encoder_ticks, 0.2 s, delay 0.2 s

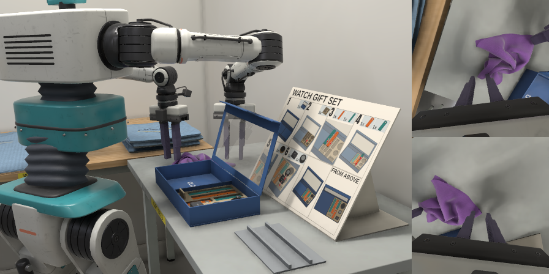R joints 84 47 -101 92 -91 79 25, 459 -261 39, -12 -1 -99, 34 -94 -3, 33. L joints 77 2 -96 88 78 -81 80, 385 -73 38, -1 -4 -100, -13 -99 4, 32. Torso joints 385. Base. Camera -809 -925 447, 83 50 -23, 51 -86 -4
2999,2581,893,3093,1018,2946,2335,33,2923,2071,955,3044,2931,1127,2954,32,385,0,0,2048

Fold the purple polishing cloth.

2966,2575,885,3076,996,2907,2329,33,2897,2063,931,3021,2903,1152,2948,32,387,0,0,2048
